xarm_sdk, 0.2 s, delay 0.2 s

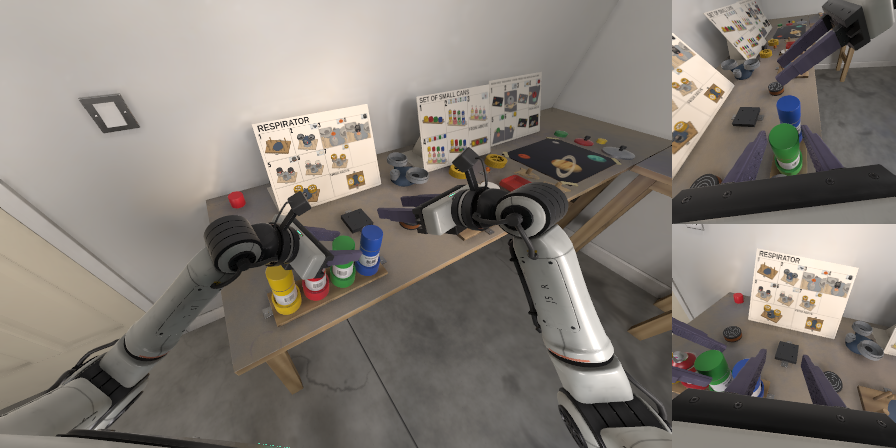R 564 -89 189, 63 52 -57, 64 -77 0, 64. L 477 22 140, 56 -56 -61, -70 -71 0, 64. Base. Head 6 45. Camera 151 8 532, 71 7 -71, 10 -99 0
right.set_servo_cartesian([564.4, -89.0, 188.7, 179.6, -55.4, 40.1])
right.set_gripper_position(426)
left.set_servo_cartesian([477.0, 22.3, 139.9, 179.6, -52.2, -44.5])
left.set_gripper_position(423)
base.move(0.0, 0.0, 0.0)
head.move(5.8, 44.8)

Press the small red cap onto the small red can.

right.set_servo_cartesian([564.4, -88.9, 188.8, 179.6, -55.4, 40.1])
left.set_servo_cartesian([497.1, 55.8, 196.0, 180.2, -52.7, -39.8])
left.set_gripper_position(515)
